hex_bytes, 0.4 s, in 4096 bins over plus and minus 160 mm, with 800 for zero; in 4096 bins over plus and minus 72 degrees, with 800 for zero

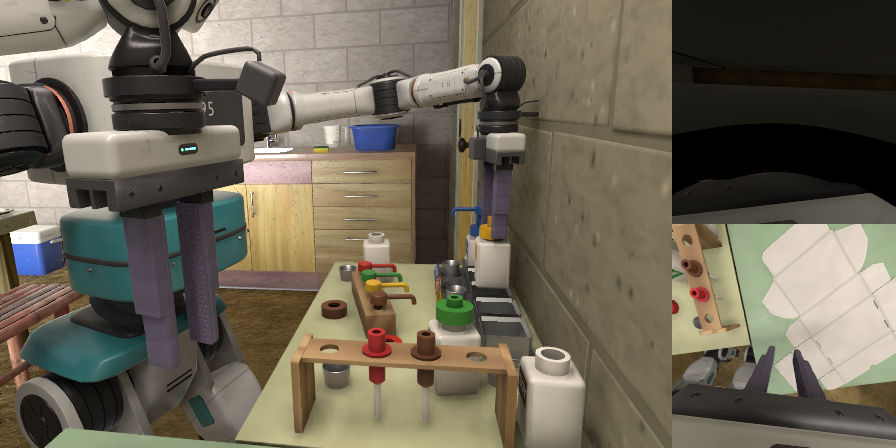R -128 175 361, 0 100 0, -44 0 -90, 34. L 271 211 833, -1 100 0, 1 0 -100, 46. Base. Camera 359, -1 23 97, 100 3 0

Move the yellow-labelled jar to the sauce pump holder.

800800800800800800BC87F58029247FC80F7CBB85800800800
